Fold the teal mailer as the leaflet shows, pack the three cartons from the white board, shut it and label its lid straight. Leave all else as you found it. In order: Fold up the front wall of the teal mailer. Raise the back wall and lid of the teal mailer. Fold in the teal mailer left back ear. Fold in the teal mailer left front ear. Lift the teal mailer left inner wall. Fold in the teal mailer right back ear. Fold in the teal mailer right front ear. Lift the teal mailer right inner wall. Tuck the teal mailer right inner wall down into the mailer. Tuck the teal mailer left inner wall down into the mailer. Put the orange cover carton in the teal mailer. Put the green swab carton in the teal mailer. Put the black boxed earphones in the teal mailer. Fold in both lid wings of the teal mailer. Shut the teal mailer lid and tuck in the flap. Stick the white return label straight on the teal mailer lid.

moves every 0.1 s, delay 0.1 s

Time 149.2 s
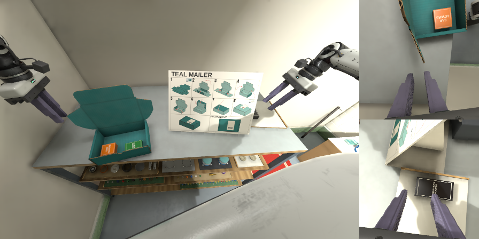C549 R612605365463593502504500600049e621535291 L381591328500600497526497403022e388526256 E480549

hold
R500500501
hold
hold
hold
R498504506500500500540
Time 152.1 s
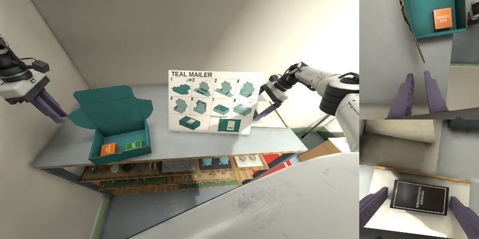C549 R605627376462593502504500600127e603547307 L381591328501600497526497403022e388526256 E480549

R500500500500500500492
hold
hold
R500500500500500500492
hold
R500500500500500500492
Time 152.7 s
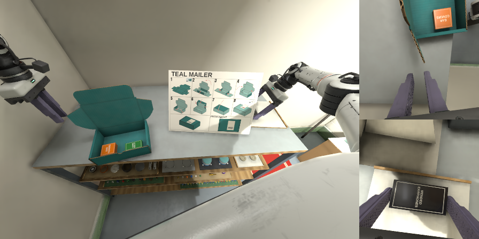C549 R605627376462593502504500600111e604547307 L381591328501600497526497403022e388526256 E480549

hold
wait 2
R500500500500500500492
R505485498
R512459494
R523450482
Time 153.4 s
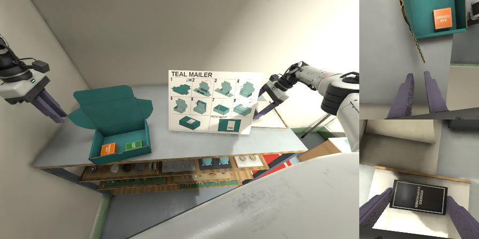C549 R605626376462593501504500600108e605545306 L381591328501600497526497403022e388526255 E480549

R534462466
R535477453499502501500
R527487446499504501500
R519492441500505500500e536507432
R513493437500505501500e528517428 Le500502499
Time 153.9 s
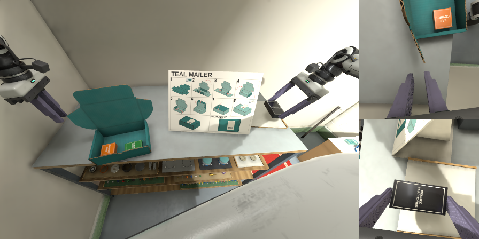C549 R620607360463593502506500600108e626537283 L381591328501600497526496403022e388526256 E480549

R503495437499506501500e518521430
R483496445498506500500e509517439
R464495460498506499500e503510453
R446495480498505499500e500505478
R434496494498503499500
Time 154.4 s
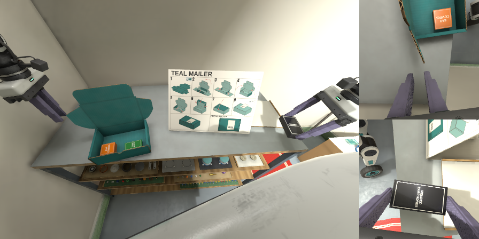C549 R617603327465594508519499598108e635544247 L381590328501600497526497403022e389526256 E480549

R431497499499503499500
R430497500499503499500e501495516
R430496500499503500500e499496527
R430496499499503500500
R430497499499503499500
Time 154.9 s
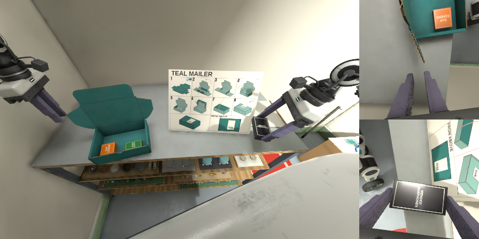C549 R581601325470595508526500597108e635543252 L381590328500600497526496403022e389526256 E480549

R430498499499503499500
R430498500500505500500
R430499501500507501500
R430500502501509502500
R429501502501511503500e460485560
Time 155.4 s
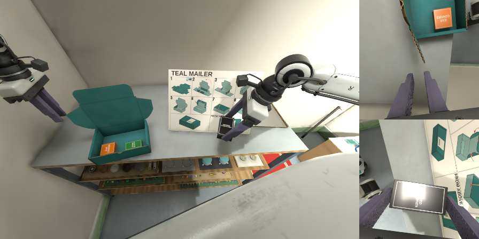C549 R543600324473596511535499594108e627536280 L381590328500600497526497403022e389526256 E480549

R429501501501511504500e453484557
R430500502501511503500
R430501502501512503500
R429501502501512503500
R429501502501512503500e427496534
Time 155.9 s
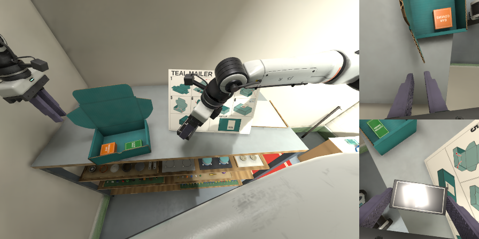C549 R510600325472594518553499585108e599528311 L381590328500600497526497403022e388526256 E480549

R429502502501515503500e421494525
R429502501501519502500
R429502502501522501500
R429502502500525501500
R430505502500526501500
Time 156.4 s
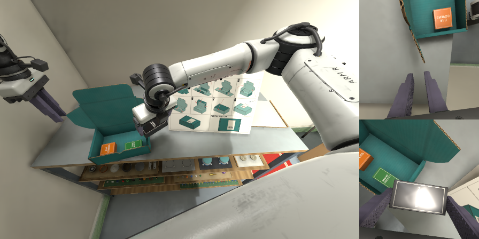C549 R468600327478593529579499561108e556526322 L381590328500600497526497403022e389526256 E480549

R434512503501524501500
R444523505501520501500
R464543509501511501500
R483555511501504502500
R494546506
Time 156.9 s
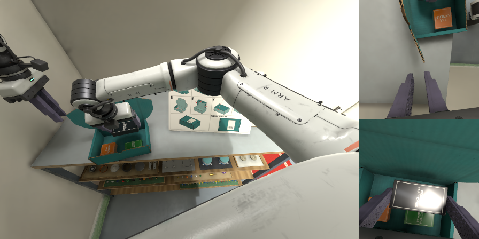C549 R438611331491593536596499527108e518535312 L381590328501600497526497403022e389526256 E480549

R497530500
R498518498
R499511499
R499505499
R500502499
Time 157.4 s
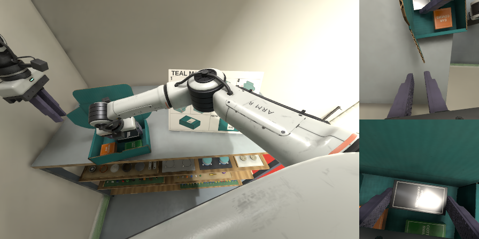C549 R437626333490593537597500526108e516544310 L381590328501600497526497403022e389526256 E480549

hold
hold
R500500500500500500513
hold
hold
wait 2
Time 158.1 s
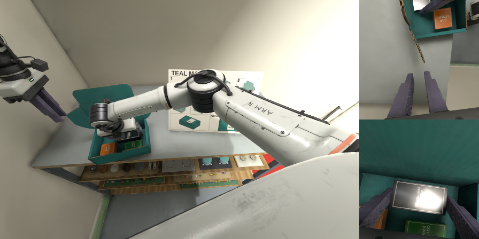C549 R437627332490593536597500526117e516545310 L381590328501600497526497403022e389526256 E480549

hold
R501492496
R503468486
R509448478499497499500
R520445475497489497500e524462513
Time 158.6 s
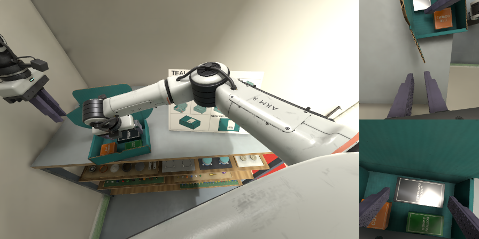C549 R438618328489593536596501527121e517541311 L381590328501600497526496403022e389526256 E480549

R532454477495478496500
R542468488492466494500
R548479498490458492500
R546483504491455491500
R541484507493454490500
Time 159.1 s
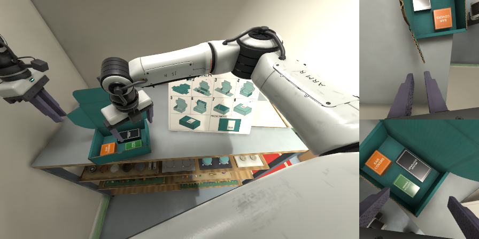C549 R458598321484597517567498575121e540527320 L381590328501600497526497403022e388526256 E480549

R534486512494454489500
R528488516496455489500
R525488518497455489500
R522490516498460490500
R512494508499478494500
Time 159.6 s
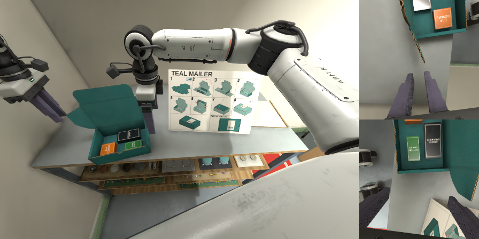C549 R475591329497600499486500599121e552526322 L381590328501600497526497403022e389526256 E480549

R503498502500494498500
hold
hold
R503501518501500500460 L500500500500501500518
R505501535501500500460
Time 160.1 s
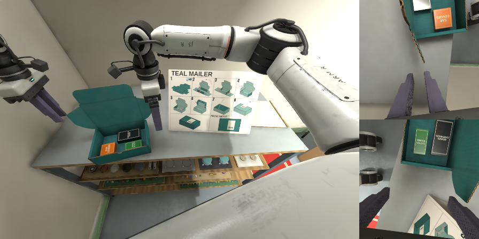C549 R477590331500600499474501597121e551525322 L381590328501600497526497403022e389526256 E480549

R503502540500500500460 L500500500500500500500
R497501537 L502500501
R485500528501500500460 L514500502501499500500
R474500518501500500460 L527500504502499500500
R466501504501500500460 L532500506502500500500
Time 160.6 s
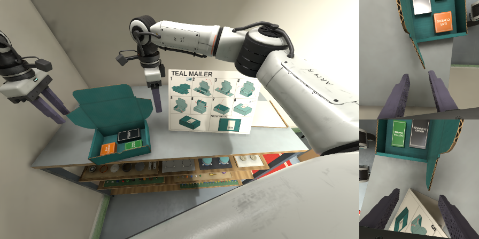C549 R473590350500600499474501597081e544527321 L386590329500600498526498403040e388526255 E480549

R464501495 L530500508
R477500494 L519500505
R492500498
L501500500
hold
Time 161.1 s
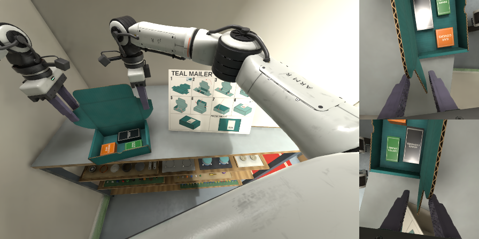C549 R462590349501600499474501597040e529527317 L396590331500600499526499403040e390525257 E480549

hold
hold
R500499500499500500460 L500500501500500500460
hold
hold
R499500499500502500500 L500500500500498500500
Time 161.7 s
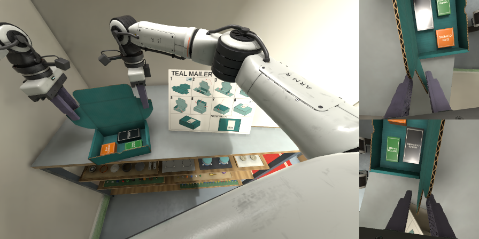C549 R462590349500600499474501597020e529527317 L396590331500600499526499403017e390525257 E480549

R500500497500510500500 L501500498500490500500
R500500494500520500500 L503500495500480501500
R500500490501532500500 L505500492500468501500
R498500487501543500500 L508500489501457501500e491493488
R496501485502548501500 L511501488503452501500
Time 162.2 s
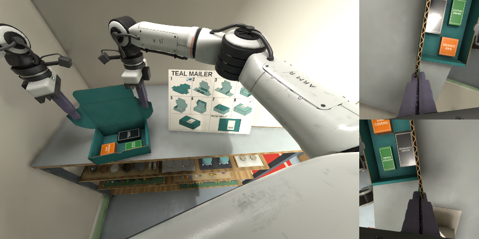C549 R462590346500600500512500599002e531527318 L397590329500600500561500420002e388525255 E480549

R494501484504550502500 L513501489504451500500
R492502483505551504500 L515502490506450499500
R491503484506550506500 L515503491508451499500
R491505484509545508500 L515504490512455498500
R492506484512538510500 L513506490515461497500e485497474
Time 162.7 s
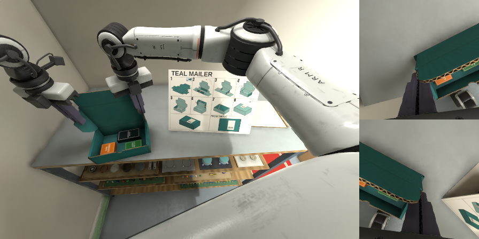C549 R459591337497599512587497548002e535524318 L404591323497599512600503501002e381522246 E480549

R496509484515526510500e505489499 L510509488518474499500
R500511484519514509500 L507511487521486502500
R503513485520505507500 L505513486521495504500
R504514486520500506500 L503514486520500505500
R504515489520498504500 L502515489519502507500
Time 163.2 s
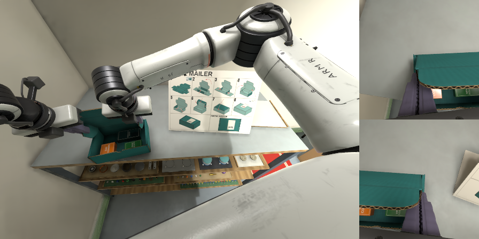C549 R458596329488588547598504518002e537519318 L409597316487588547594496533002e372524228 E480549

R503513491518498503500 L501513491516503507500
R502508494510499502500 L501507495509502504500
hold
L500500501
R500501500500499500500
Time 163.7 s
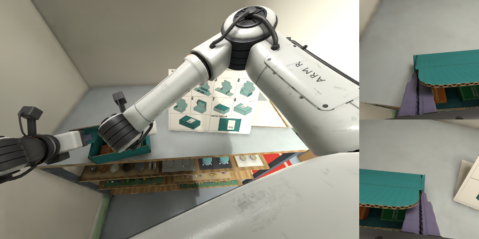C549 R459601326483576563598503521002e531519316 L410601313483575564596497529002e369532218 E480549

hold
hold
R499501500500500500540
R499501500500500500540
R499501500500500501540
R499501500500500501540
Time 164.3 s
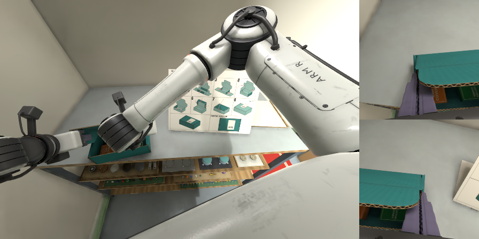C549 R459601326484576563598503522002e531519316 L410601313483575564596497529002e369532218 E480549

R499501500500500500540
R500500501500500500526
hold
hold
hold
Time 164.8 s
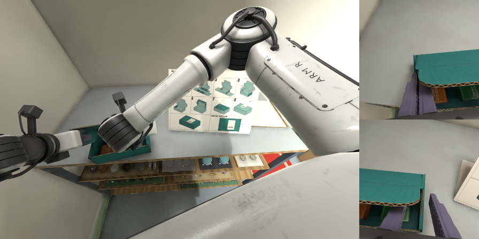C549 R459601326483576563598503522042e531520316 L410601313483576563596497529002e369532219 E480549

R501499499
R502498494499500500500
R505495479493499498500
R509492466486499497500
R516487474479500507500
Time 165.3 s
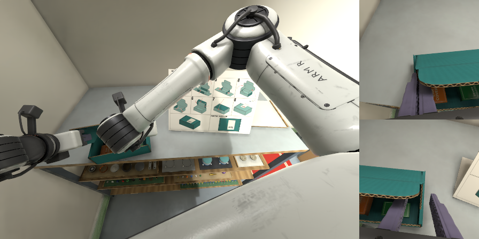C549 R460600321484579560597503522044e532519316 L410601313483576563596497529002e369532219 E480549

R522483489474502518500e580505517
R521482496470504525500e600517512
R515483497468504529500e601530499
R512483497467504530500e594536486
R511483498467505530500
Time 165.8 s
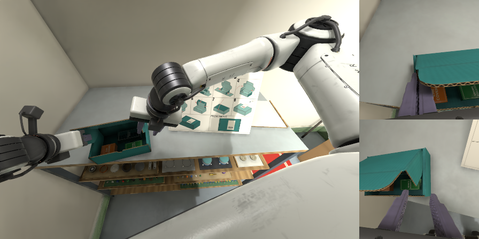C549 R470591313456588518590544508044e572525321 L410601313483576563596497529002e369532219 E480549

R507483500467505530500
R502484503467504530500
R495486506468505530500
R490487508469505530500
R481489507469505529500
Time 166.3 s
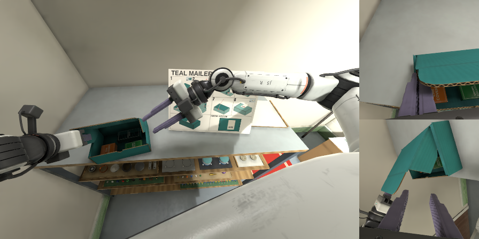C549 R472582314415548479552576461044e602547308 L410601313483576563596497529002e369532219 E480549

R472490506470504528500
R462493500479503520500
R457497493490502509500
R469499492497501503500
R488501496
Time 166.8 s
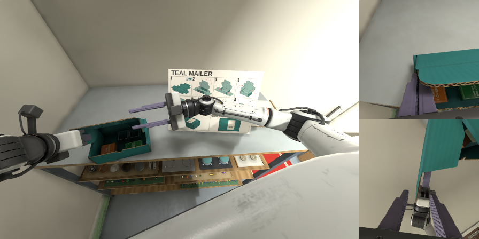C549 R456577315403501474520566427044e591573305 L410601313483576563596497529002e369531219 E480549

hold
R500500499
hold
hold
R500501500500500500460 L500501500501500500538
